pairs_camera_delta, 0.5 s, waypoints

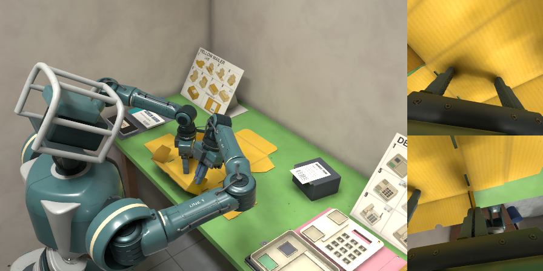R -19 148 1405, -34 89 29, 61 45 -66, 2. L -57 102 1569, 1 82 57, -13 57 -81, 83. Base. Camera 1816, 0 -82 -57

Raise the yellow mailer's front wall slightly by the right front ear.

R: position x=+15 y=-18 z=+2 rotation rx=+5.6 ry=+4.2 rz=-5.5 grip=+23 | L: position x=-2 y=+14 z=+9 rotation rx=+0.6 ry=+0.3 rz=+1.0 grip=+1 | base forward=+0 left=+0 turn_left=+0.0
